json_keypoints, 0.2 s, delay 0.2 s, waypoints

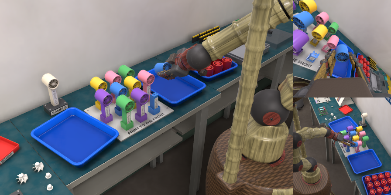R 412 175 989, 81 -7 -58, 42 -63 66, 47. Base. Camera -565 781 1660, 72 -38 -58, -47 -88 -1
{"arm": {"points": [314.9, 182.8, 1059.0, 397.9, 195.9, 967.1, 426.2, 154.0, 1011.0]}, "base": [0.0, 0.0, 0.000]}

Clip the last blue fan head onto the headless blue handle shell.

{"arm": {"points": [285.6, 200.7, 1049.7, 383.6, 231.7, 981.4, 399.4, 181.8, 1005.8]}, "base": [0.7, -0.7, 0.000]}
